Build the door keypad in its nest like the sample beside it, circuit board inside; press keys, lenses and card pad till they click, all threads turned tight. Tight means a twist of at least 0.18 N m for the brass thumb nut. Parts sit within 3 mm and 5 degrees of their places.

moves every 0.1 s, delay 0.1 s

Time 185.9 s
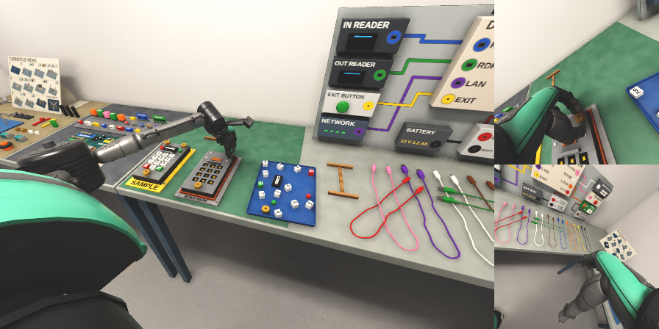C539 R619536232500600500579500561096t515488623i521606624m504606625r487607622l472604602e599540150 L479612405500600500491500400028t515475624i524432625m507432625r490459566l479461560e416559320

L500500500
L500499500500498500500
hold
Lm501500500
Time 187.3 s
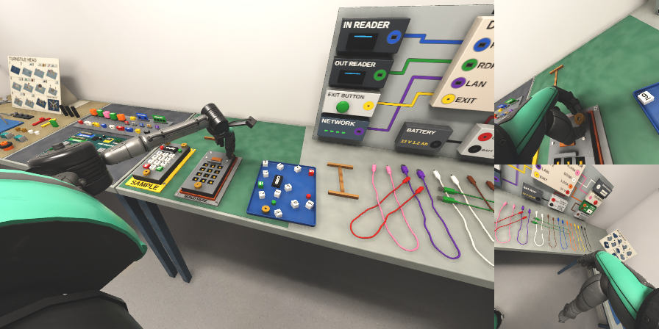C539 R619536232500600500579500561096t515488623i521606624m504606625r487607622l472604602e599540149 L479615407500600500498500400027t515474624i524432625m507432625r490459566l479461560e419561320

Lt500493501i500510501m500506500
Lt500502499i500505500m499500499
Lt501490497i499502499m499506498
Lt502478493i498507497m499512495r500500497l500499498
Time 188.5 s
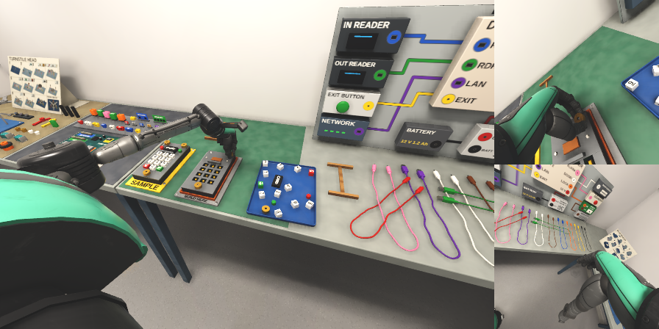C539 R619536232500600500579500561096t515488623i521606624m504606625r487607622l472604602e599540150 L479615407500600499468499405013t520469625i523440625m505441625r490460560l479461554e416559319

L500499500501514499500t494468486l500499498
Lt493469486
Lt492469486r499499499l500499499
hold
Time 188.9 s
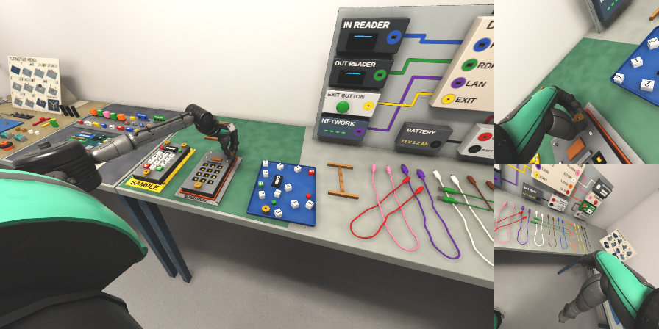C539 R619536232500600500579500561096t515488623i521606624m504606625r487607622l472604602e599540150 L479615407500600500449500414011t522467624i524441625m505441625r490459557l479459552e415559319

Lt490469486r499499499l500499499
hold
L500499500500502500500
L500499500500510500500t489469485i497514494r500499500
L500499500500518500500
L499499500500521500500t487469485
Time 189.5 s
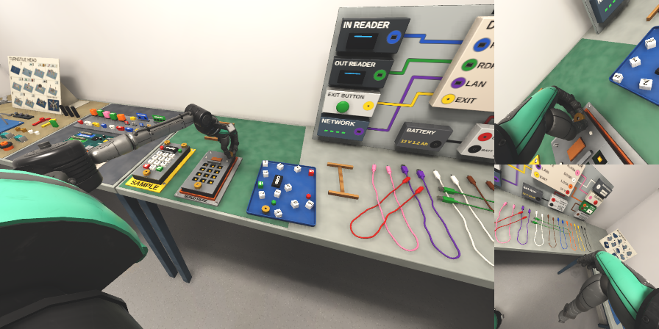C539 R619536232500600500579500561096t515488623i521606624m504606625r487607622l472604602e599540150 L479615407500600500444500417011t522467624i524441625m505441625r490458556l478458551e416559319

L499499500500520500500
L499499500500514500500t486470486
hold
hold
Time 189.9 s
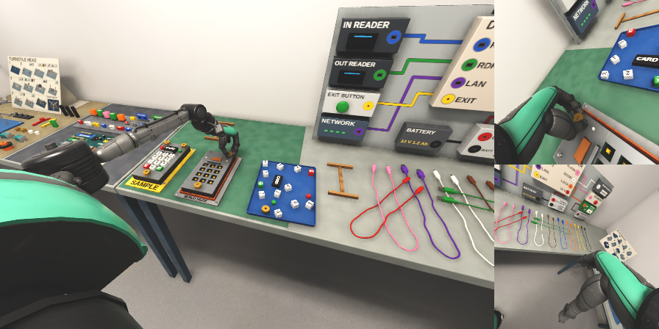C539 R619536232500600500579500561096t515488623i521606624m504606625r487607622l472604602e599540150 L479615407500600500425500434011t522467624i524441625m505441625r490457556l478458551e418560320

hold
Lt493484495i499507498m500508497
L499498500t501500500i500501500m500501500
L499497500t500501500i500499500m500499500
L500497500t499501500i499499500m500498500
L500495500t498502499i499499499m500498499
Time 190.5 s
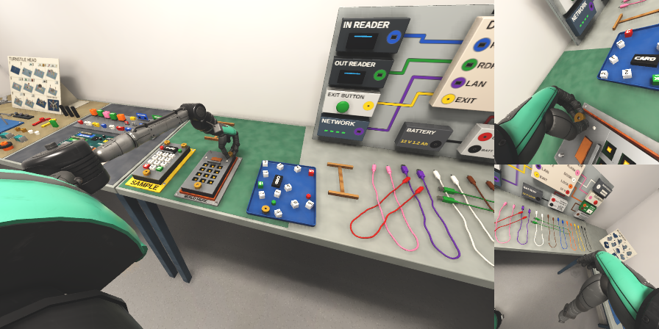C539 R619536232500600500579500561096t515488623i521606624m504606625r487607622l472604602e599540149 L479615407500600500424500434014t524469625i525439626m504440626r490457556l478458551e418560320

L500494500t499502499i500498499m500498499
L500495500t496505499i500494499m501493499r500502503l500501503
Lt495504500i500494500m501494500r500503504
Lt494503501r500502506l501502506
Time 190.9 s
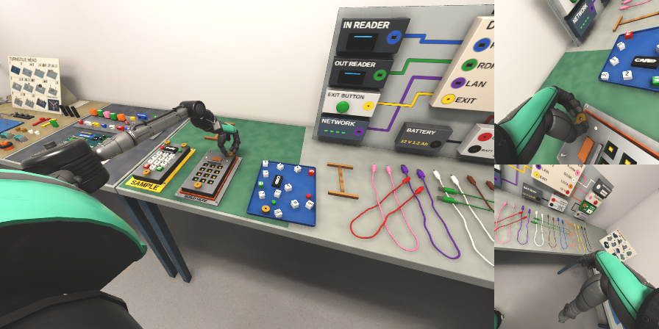C539 R619536232500600500579500561096t515488623i521606624m504606625r487607622l472604602e599540150 L479613407500600500424500435018t522471624i524437625m504438625r490457556l478458551e418559320

Ll501501503
L500498499t498502500i500498500m501498500
L502488496500501500500r500500502l500500502
L505478489500502500500t499501500r500500502
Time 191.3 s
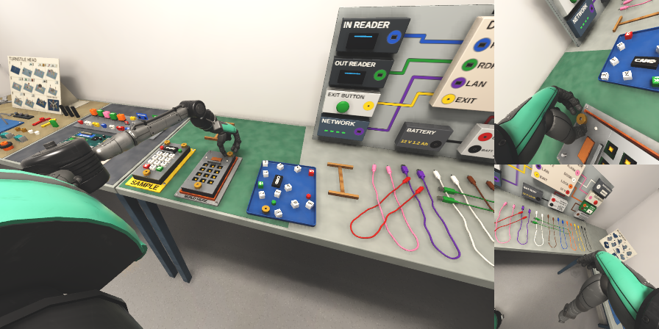C539 R619536232500600500579500561096t515488623i521606624m504606625r487607622l472604602e599540149 L479613407500600500424500435028t516475625i524432625m505432625r490460562l479460556e418559320

L514484471500506500500m500499500r500500502
L523496453500510500500r500500502l500500502e479490489
L528504443499512500500r500500502e480490489
L529505441499512500500
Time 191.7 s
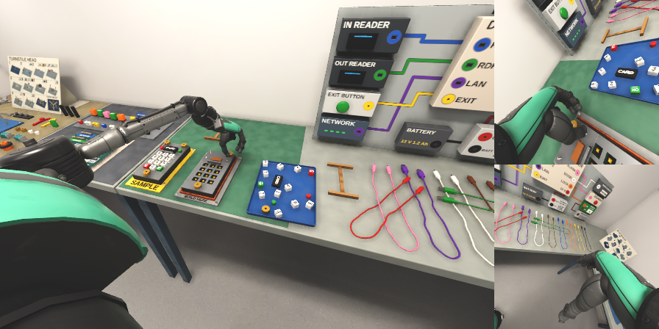C539 R619536232500600500579500561096t515488623i521606624m504606625r487607622l472604602e599540149 L485607396500600500419500441031t515476625i524430625m506430625r490460565l478460558e412556317

L530506441499512500500
L530506441499513500500
L530506441499513499500l501501500
L529505443499512499500
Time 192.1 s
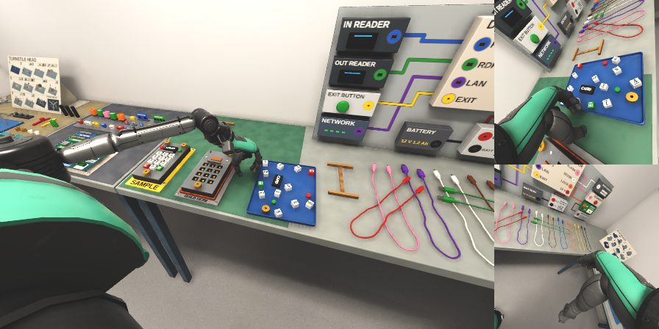C539 R619536232500600500579500561096t515488623i521606624m504606625r487607622l472604602e599540150 L497609371499600501410499457031t515476625i524430625m506430625r490460566l478460559e406553314

L525506450499510500500
L520508460499509500500
L512510476
L505511490500502500500
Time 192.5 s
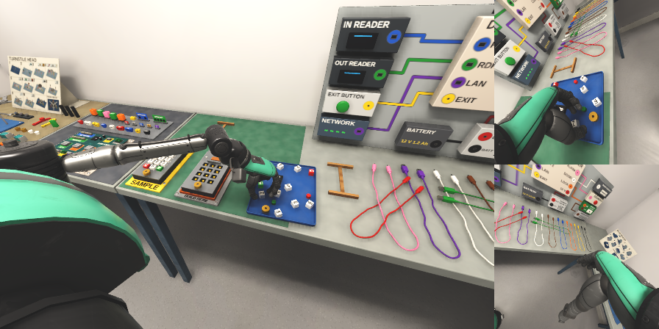C539 R619536232500600500579500561096t515488623i521606624m504606625r487607622l472604602e599540150 L508612350499600500404500471031t515476625i524430625m506430625r490460566l479461559e407555314

L501508498
L500505500
hold
hold
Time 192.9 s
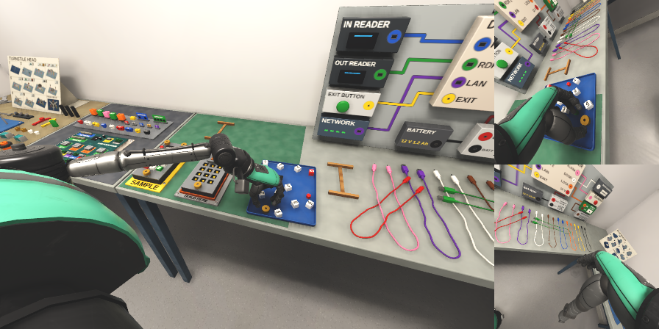C539 R619536232500600500579500561096t515488623i521606624m504606625r487607622l472604602e599540150 L509615348499600500404500473031t515476625i524430625m506430625r490460566l479461559e407557314

L500500500
hold
hold
L500506501
L500512501
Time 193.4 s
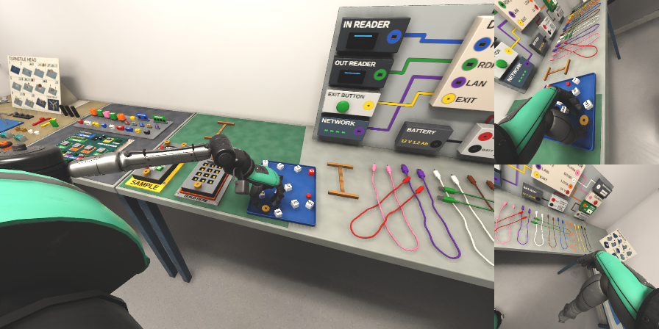C539 R619536232500600500579500561096t515488623i521606624m504606625r487607622l472604602e599540150 L509616348500600500404500473031t515476625i524430625m506430625r490460566l479461559e407557314

L500515501
L500513501t500496500i500501500m500502500
L500508500t500494500i500507500m500508500
Li500511500m500511500
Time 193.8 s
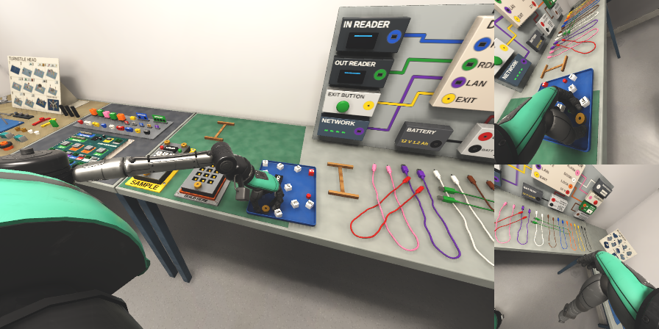C539 R619536232500600500579500561096t515488623i521606624m504606625r487607622l472604602e599540150 L509621348499600500404499473028t515474625i524431625m506431625r490460566l479461559e408559314

Lt500495500m500505500
Lt500495500i499504500m500504500
Lt500495499i499499500m500501499
Lt501490497i499501499m500504498r500500498l500499498
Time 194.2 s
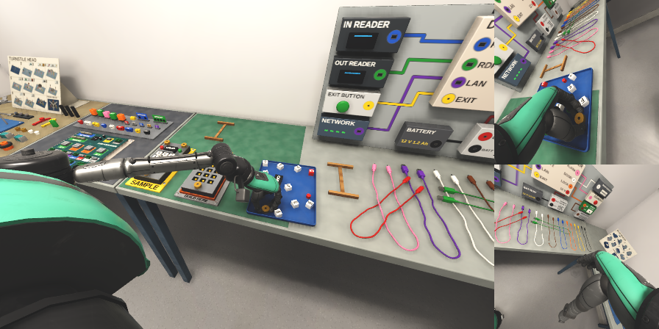C539 R619536232500600500579500561096t515488623i521606624m504606625r487607622l472604602e599540150 L509622348499600500404499473018t515471625i524439626m506438626r490460566l479461559e408559314

Lt502485495i499505498m500507497r500500497l501500497
L500498500i499507498l501500497
L500486500t501487496i499508498m500509497r500500497l501499497
L499472502500499500500r500500497l501500497
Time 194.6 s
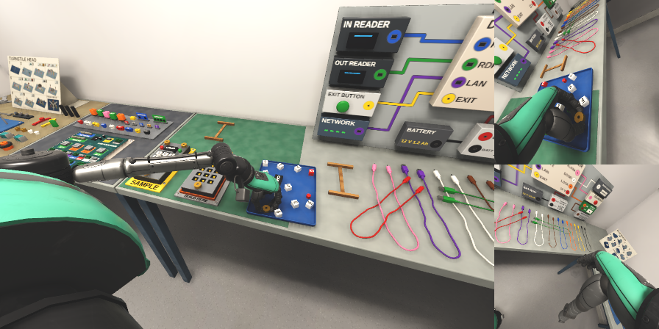C539 R619536232500600500579500561096t515488623i521606624m504606625r487607622l472604602e599540150 L509621348499600500404499473016t516468624i524438625m506438625r490460563l479461556e408559313

L493464509500490500500l500500498
L486464517500480500500r500500497l500500498
L480476525500471500500
L477491531499465500500
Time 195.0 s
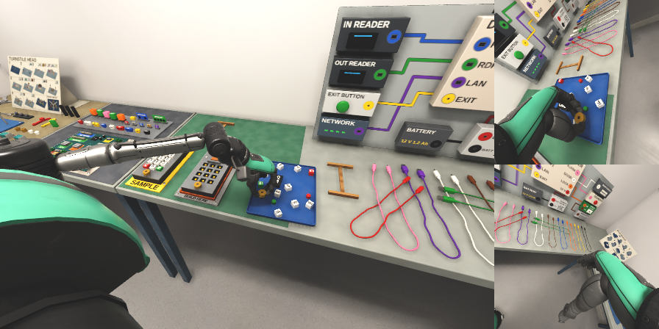C539 R619536232500600500579500561096t515488623i521606624m504606625r487607622l472604602e599540150 L505607353500600500411500454015t515469624i524439625m507439625r490460560l479460554e405553313

L475500534499462500500t501486496r500499498l500499498
L475501535500461501500
L475500534500461501500
L475500533500461501500r500499499l500499499e508505506
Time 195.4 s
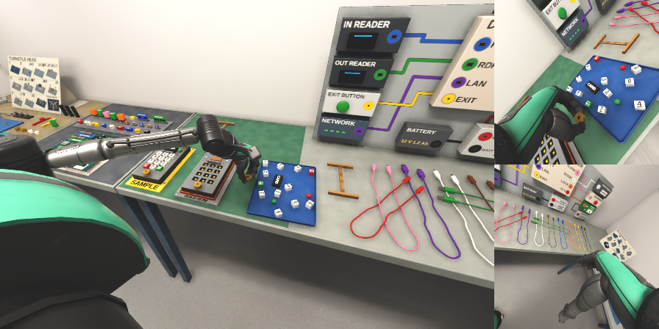C539 R619536232500600500579500561096t515488623i521606624m504606625r487607622l472604602e599540150 L495606367500600499448499414016t515469624i524439625m507439625r490459558l479459552e403551312

L475500534501461501500
L475500534501461501500
L475500534500461501500r499499499
L475500535500461501500
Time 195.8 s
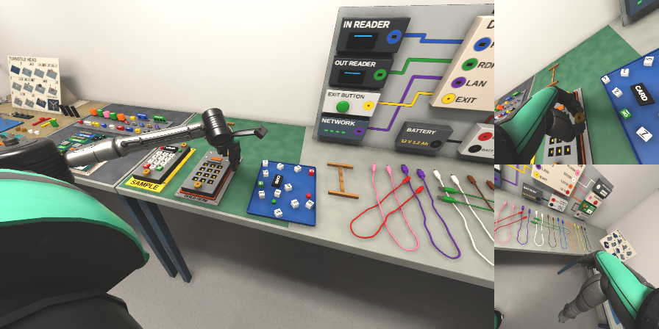C539 R619536232500600500579500561096t515488623i521606624m504606625r487607622l472604602e599540150 L484606381501600500503500400016t515469624i524439625m507439625r490459557l478459551e407554315

L475500535500461501500
L475500534500461501500
L475499534500461501500
L475499535500461501500
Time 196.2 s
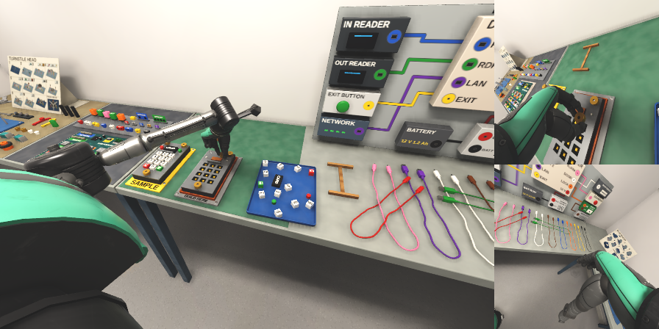C539 R619536232500600500579500561096t515488623i521606624m504606625r487607622l472604602e599540150 L473605396501600500557499418015t515469624i524439625m507439625r490458556l478459551e418561320

L475500535500461501500e543500517
L477500533500463501500
L481501526501470501500
L487504518500478501500
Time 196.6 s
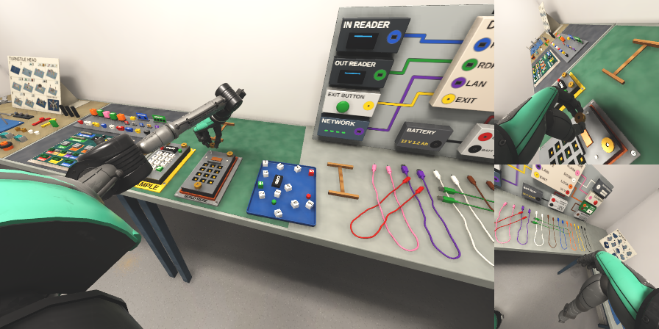C539 R619536232500600500579500561096t515488623i521606624m504606625r487607622l472604602e599540149 L462606409501600500591499459015t515469624i524439625m507439625r490458556l478459551e436561327

L492507510500487501500
L497509504
L500510501501499500500
L500509500
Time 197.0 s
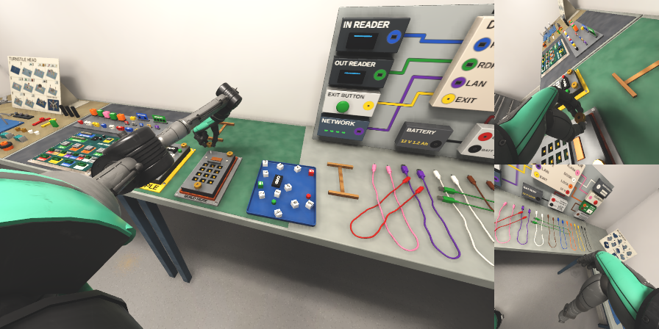C539 R619536232500600500579500561096t515488623i521606624m504606625r487607622l472604602e599540150 L459609413500600500597500475015t515469624i524439625m507439625r490458556l478459551e446559329

L500506500
L500504500
L501502500
hold
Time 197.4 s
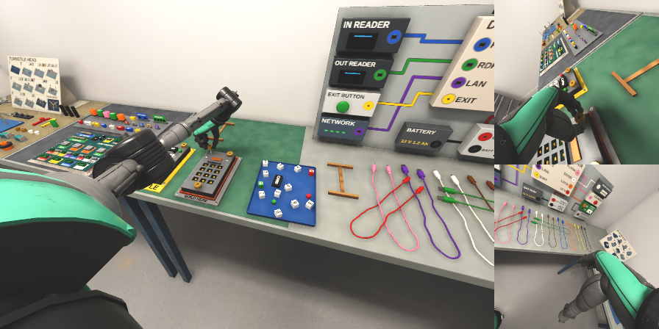C539 R619536232500600500579500561096t515488623i521606624m504606625r487607622l472604602e599540149 L459612413501600500597500475015t515469624i524439625m507439625r490458556l478459551e447561329

hold
hold
L501501496
L501503493
L500503495
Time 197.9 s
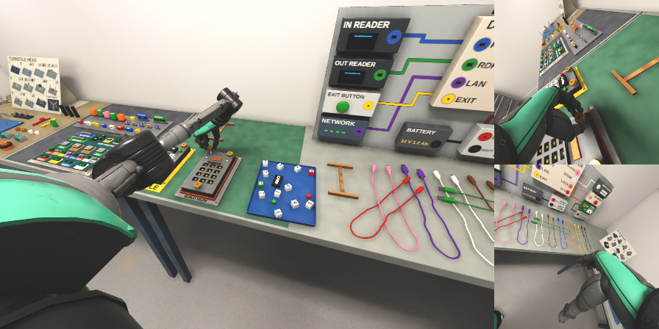C539 R619536232500600500579500561096t515488623i521606624m504606625r487607622l472604602e599540149 L460612412500600500597500475015t515469624i524439625m507439625r490458556l478459551e446561329

L500503498
L500503500
L500504500
L500504500
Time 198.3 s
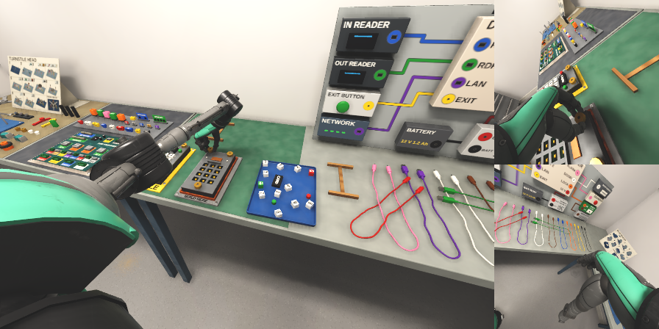C539 R619536232500600500579500561096t515488623i521606624m504606625r487607622l472604602e599540150 L460613411500600500597500475015t515469624i524439625m507439626r490458556l478459551e445562328

L500503499
L500502499
hold
hold
L500502500500522500500t502479493i498510496m499511495r500499500
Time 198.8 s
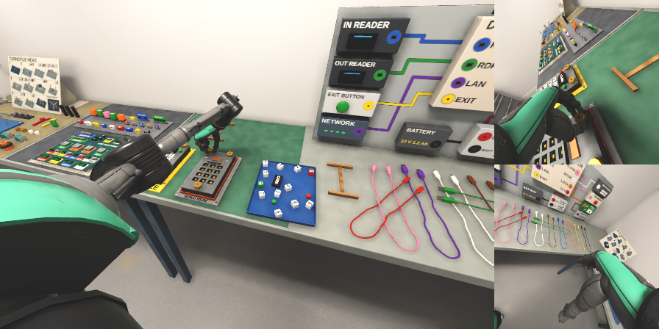C539 R619536232500600500579500561096t515488623i521606624m504606625r487607622l472604602e599540150 L460614411500600501597500475015t515469624i524439625m507439625r490458556l478459551e445563328

L500503499500544500500t503473490i497514495m499514494
L499503498500556499500i497513495m499514493e435497481
L499503498499559499500m499513494
L500503498499560500500
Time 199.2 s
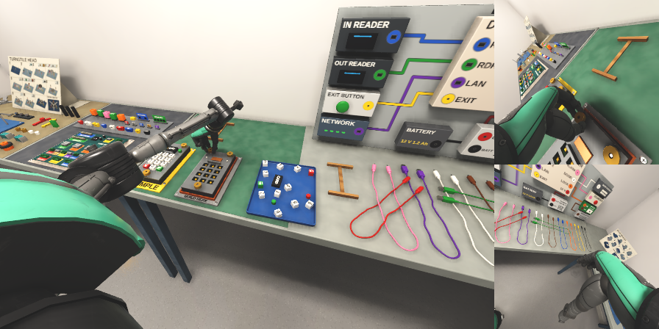C539 R619536232500600500579500561096t515488623i521606624m504606625r487607622l472604602e599540150 L460614412501600501572500431014t516469624i524439625m506440625r490457556l478459551e428563324

L500503498499560500500
L500503498500555499500
L500503499500548499500t500476490i497516494e483486492
L500503499500544499500
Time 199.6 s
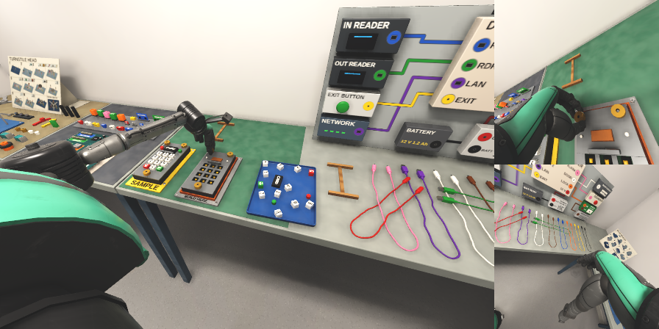C539 R619536232500600500579500561096t515488623i521606624m504606625r487607622l472604602e599540150 L459614412501600499497499400013t517467624i524438625m505441625r490457556l478459551e411557317

L500502500500543500500
L501502500501542500500
L500502501501540500500
L500502501500537500500
